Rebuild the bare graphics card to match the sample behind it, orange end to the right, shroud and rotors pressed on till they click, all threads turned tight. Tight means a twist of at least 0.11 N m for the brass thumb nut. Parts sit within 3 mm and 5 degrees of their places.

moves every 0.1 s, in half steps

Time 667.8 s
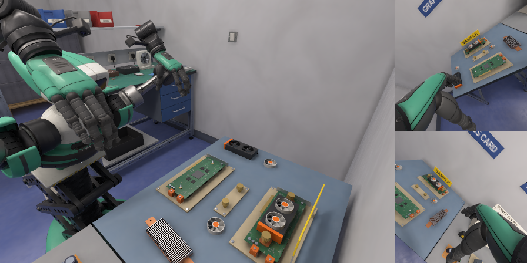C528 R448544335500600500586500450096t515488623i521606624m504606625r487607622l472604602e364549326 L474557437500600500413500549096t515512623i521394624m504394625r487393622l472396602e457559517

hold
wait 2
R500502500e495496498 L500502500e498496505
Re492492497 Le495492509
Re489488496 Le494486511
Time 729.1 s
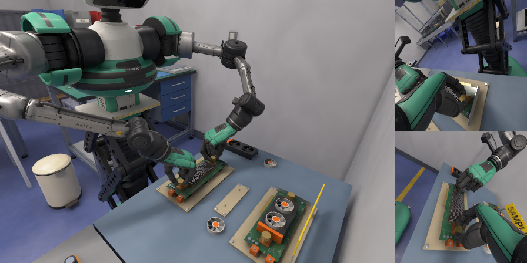C528 R487603367501600500590499544012t515534624i524561625m506560625r490543556l478542551e394519329 L514605399500600500600500505012t515466624i523439625m506439625r490457556l478458551e535530475

R497500505498568501500t503510497i498493498m500496498 L499498498502568499500t500490497i499505498
R498500504497570500500 L499498498500570497500t500491497e483494435
R498500504497582500500 L497498500499582498500t500490497
R498500504499596498500t504510497 L497498500500596500500t500487496i499507498m500505498e473490427
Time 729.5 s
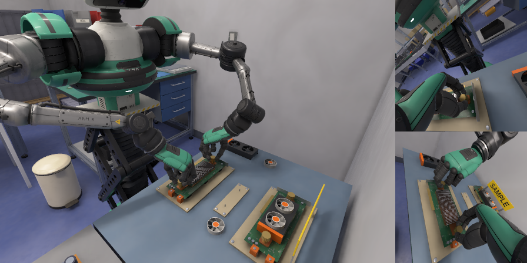C528 R487603367500600500600500495012t515534624i524561626m506560625r490543556l478542551e391527329 L514605399500600500589500455012t516466624i523439625m506439625r490457556l478458551e532530462

R500500503499606498500i499492497 L497498500502604499500t500486495m500506497
R501500504497610500500 L497498500500608497500t500485495e471484437
R501498504498610501500t503511496 L497498500500610497500t500486495m500505498
R501498504498608501500t503512496i498492497m500495498e599540530 L497498500499608498500
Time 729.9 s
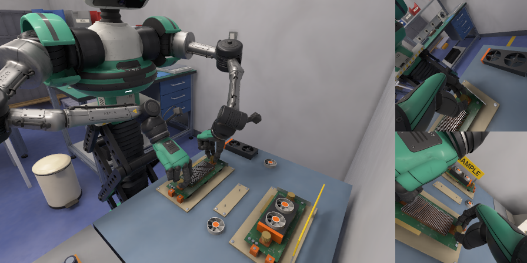C528 R487603368502600501569500427011t515534624i524561625m506560624r490543556l478542551e404537332 L513605398500600501534500406011t516466624i524439625m506439625r490457556l478458551e527527449

R501498504497576503500t503513496i498491497 L497498500502576499500
R501498504497534503500t503515495i498490497m500494497 L498498501502536499500
Rt503516495m500493497
Lt499488496
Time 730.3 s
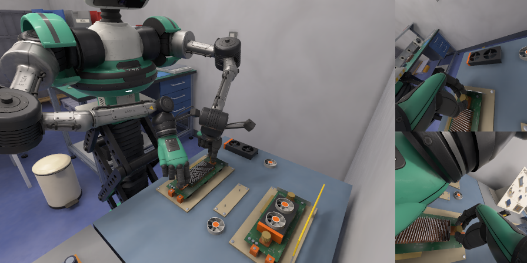C528 R487603368501600501540500408011t515535624i524561625m506560624r490543556l478542551e412541335 L513605398500600501500501400011t516465624i524439625m506439625r490457556l478458551e525526447

Rt503513496i498491497m500494498 Lt499490497i499506498m500505498
R501496502498496501500t501505499i499496499m500497499 L498498501499496498500t500496499i500502499m500502499
R500496500500490500500t500499500i500501500m500500499 L498496501500490500500t500501500i500499500m500499500
R500496500500458500500t500499500m500501500 L500496500500458500500i500499500e505504509
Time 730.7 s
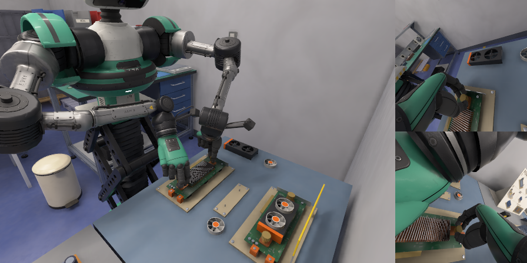C528 R487603368501600500543500410012t515534624i525562626m506560625r490543556l478542551e412540335 L513604398501600501503501400014t516467624i524438625m506438625r490457556l478458551e525526447

R500498500500420500500t500498500i500502500m500502500 L501498502500418500500t500501500i500498500m500498500
R497500500500394500500t500498500i500502500m500502500e411458474 L501500502499394498500t500502500i500498500m500498500e520516538
R497498500500388500500t500496500i500505500m500505500 L503500503498388501500t500505500i500496500m500496500
R497498500502388499500t500495500m500506500r500499502l500499501e424452487 L503498503498390501500t500505500r500500503l500500503e530510564
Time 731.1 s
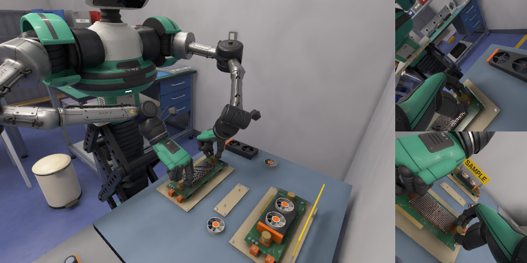C528 R487603368500600500589500454019t515531624i525565626m506564625r490543556l478542551e397533330 L513604398501600501564500423019t515470624i524435625m506436625r490457556l478458551e529529453

R499500498502390499500i499503500m500503501r500498506l501498505e450446491 L503500503500392500500m500497500r500501504l501502505
R499498496502404499500r500499504l500498504 L501498502500404500500r500503507l500501503
R500498494502422499500m501499500r500497504l501498504e499450496 L501500502498422501500r500501504l500502504
R500500497502434499500t500499500r500498504l501498503 L501500502498434501500r500500502l501502503
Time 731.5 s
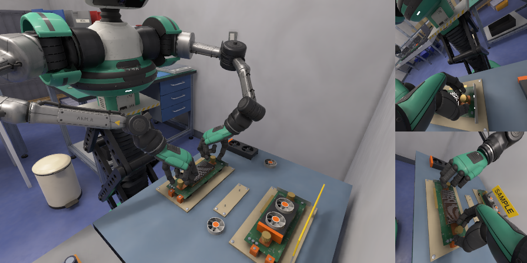C528 R486603368500600499598500520026t515527624i524568626m506567625r490541561l478539555e392523329 L513604399501600501598500480025t515473624i524433625m506433625r490459562l478460556e534530467

R502498496502438499500 L501500502498438501500r500500502l501501503e513498558
R502498496502438499500l500500502e517498501 L500498503500438500500
R502500499500438500500r500501502 L500498503499438498500r500500502l500500501
R500502500500438500500 L498500501499438498500r500500502l500500501
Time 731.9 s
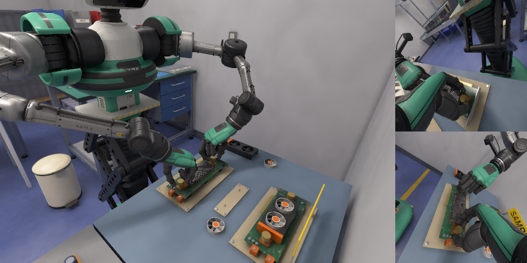C528 R487603367501600499580500560026t515526624i524568626m507567625r490539565l479538558e395521329 L513605399501600501597499524026t515473624i524433625m506433625r490459564l479461559e536529479

R500498500500426500500l500501501 L500500503498428501500r500501501e504490563
R502498499501408502500 L500500503500408500500r500501501
R503498500503404500500 L500500503499404498500e502464565
R501500502502416499500 L498498501497418500500
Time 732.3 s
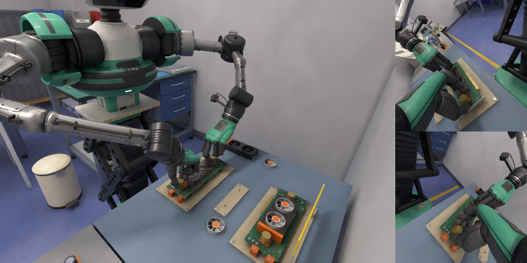C528 R487603367501600500533500594026t515526624i524568626m507567625r490540566l478539559e404528330 L513605399501600501567498574026t515473624i524433625m506433625r490460566l479461560e536525492

R501500502500428500500 L498498501498430501500e499462523
R500500500498434501500 L496498501500434500500e498474515
R502500499498436501500 L496500501500436500500e497504524
R500500500500434500500 L496502501500436500500e495542534
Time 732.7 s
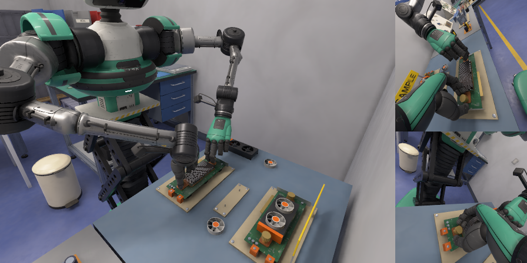C528 R487603367501600500485500599026t515526624i524568626m507567625r490540566l478539559e416530334 L513604400500600501526499597026t515473624i524433625m506433625r490460566l479461560e536520497

R503498500500434500500 L500500500500434500500e493556528
R503498500497426500500 L501498502502424499500
R501502502497412500500 L500500500500410497500
R501500502498400501500e570492540 L500498497499398498500
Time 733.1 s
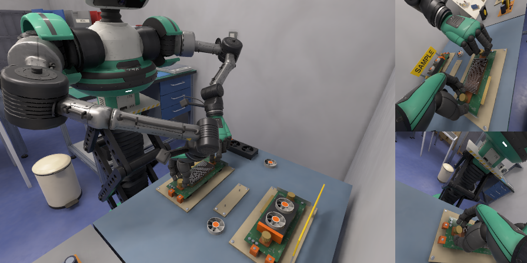C528 R488603367502600500437501577026t515526624i524568626m507567625r490540566l478539559e428531340 L512604400500600501473499596026t515473624i524433625m506433625r490460566l479461560e535531499

R501500502498392501500 L500498497499390498500
R501500502497390500500e553480536 L500500497500386497500
R500500503497388500500 L497500497502386499500
R500498500498408501500 L499498498503406497500e485538410
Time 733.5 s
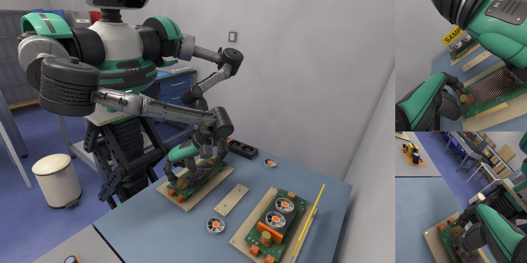C528 R488603368501600500401501511026t515526624i524568626m507567625r490540566l478539559e439527347 L512604399500600499413500550026t515473624i524433625m506433625r490460566l479461560e534541485

R498500501498448501500 L497500500503448497500
hold
hold
R500500500
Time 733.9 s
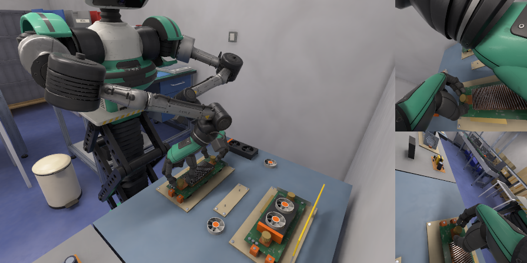C528 R488603368501600500401501488026t515526624i524568626m507567625r490540566l478539559e440526348 L512604399501600500404501529026t515473624i524433625m506433625r490460566l479461560e532543478

R500500500500502500500t500504500i500494499m500495500 Lt500495500i500505500m500505500
R499502498500506500500 L501502502500506500500
R500502500500510500500t500504500i500495500m500495500 L501502502500510500500t500495500i499505500m500505500
R500502500500510500500t500504500i500497500m500497500 L500500503500510500500t499500500i499501500m500501500
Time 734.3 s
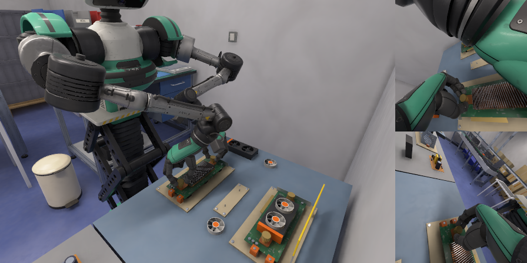C528 R488603367501600500400501492017t515530624i524562625m507562625r490540566l478539559e440527348 L512604399501600500405501532016t515469624i524438626m506437625r490460566l479461560e533543479

R500500500500510500500 L498500501500510500500t500491497i499505498m500504498r500500499l500500499
R500500500502510499500t501506498i499497499m499496498 L500500500500510500500t502480492i498511496m499510495r500500497l501500497
R500498500502528499500t502517494i498492497m499491496r500500497l501501498 L500500500501528502500t503472487i498515494m499514493
R502498499500564500500t503526489i498487495m499487494e484508488 L501498502501564502500t503478491i498513495m499511495r500500497l501499497e512468556
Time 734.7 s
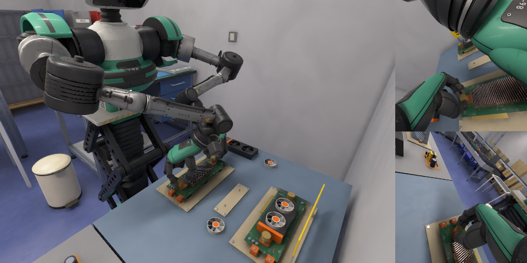C528 R488604367501600500400501503012t515534624i523561625m506560625r490540565l479539559e439528347 L512605399501600500409500542011t515465623i523439625m506440624r490460563l479461557e533542482

R500498497500596500500i498486495m499487494r500500497l501500497 L501498502500596500500t503477491r500500497l501500497
R499498498500610500500t503525489r500500497l500500498e455512467 L501498502500608500500t503474489i498515495m500512495l500500498
R499498498500608500500t503523490r500500497l500500498 L501498502498608501500t503472487i497516494m500512494r500500497l500500498
R499498498500600500500t503522491i498488495m500489495r500500497l500500498 L500500503498602501500t503470486i497517494m500514494l500500498e501452550
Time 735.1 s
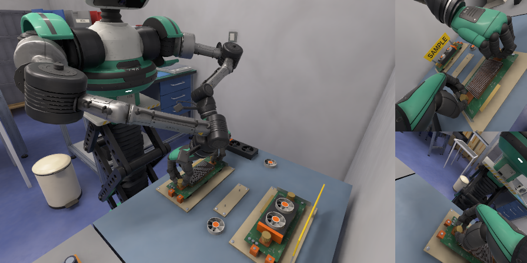C528 R488604367501600499426501568010t515535623i524560625m505559624r490540561l479540556e431530342 L513605399501600501459499591010t515465623i524439625m505440624r490460560l479461554e535533497

R496498498502594499500t502519492m501491495r500500497l500501498 L500500503498594501500t503473488i497516494m500513494r500499497l500499498e504446520
R496498498502582499500t502517493i498490496m501492496l500501498 L501500502498582501500t502476490i498515495m501512495l500499498
R496498498500574500500t502516494i498491497m501493497r500501498l500501498e438494472 L501500502500572503500t502479492i497513496m501511496
R497498500500568500500t503515495l500501498 L501500502501568502500t502482493i497512496m500509496r499499499l500499499
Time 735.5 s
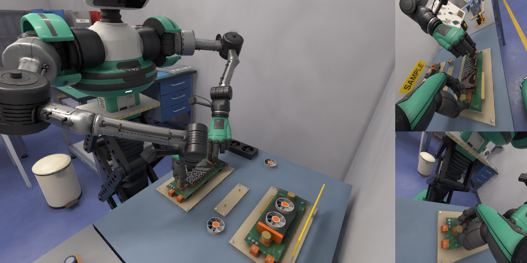C528 R488604367501600500477500597010t514535623i524560625m506559624r490540558l478541553e418531335 L513605400500600500517499598010t515464623i524439625m506439625r490459557l479460552e536524499

R497498500500568500500r500501499l500501498 L500500500500568500500t502485495i498510497m499508497
R497498500500570500500t503514495m500493497r499501499 L500500500500572500500t501487496i498509497m500507497r500499499l500499499e503506470
R496498501500574500500 L500500500500574500500t501489496m500506498r500499499
R496498501499582498500t503515495r499501499e430476484 L500500500500582500500t501490497i498508497
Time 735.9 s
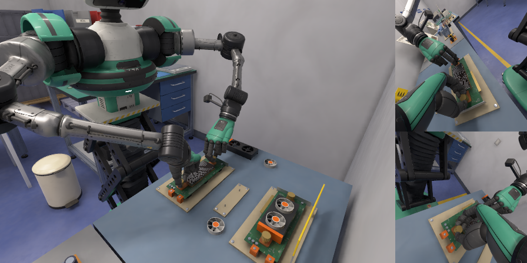C528 R488604367500600500527500596011t514535623i524560625m506560625r490542557l478542551e406530331 L513605399501600501562499578011t515465624i524439626m506439625r490458556l478458551e536524493

R496498501499592498500t503517494i497490496m500492496r500501499 L500498500500592500500m500505498r500499499
R496498501500590500500r500502499e448458492 L500498500501592502500t501488496i499509497m500506498e499518429
R496498501500578500500 L500498500501580502500t501486495m500507497
R496498501500568500500t503518493i498489496m500491496 L500498500500570500500
